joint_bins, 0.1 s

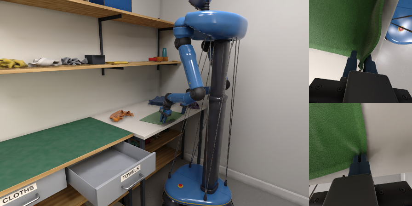R joints -9 -32 111 -3 -63 11, 279 -192 820, 27 0 -96, -1 -100 0, 4. L joints -20 -34 115 -6 -66 -69, 269 171 835, 28 0 -96, -96 1 -28, 19. Torso joints 796. Base. Camera -592 1381 1383, 60 -76 -25, -79 -62 1

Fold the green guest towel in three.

128 128 128 128 128 128 6 124 123 134 127 127 133 82 128 128 128 128
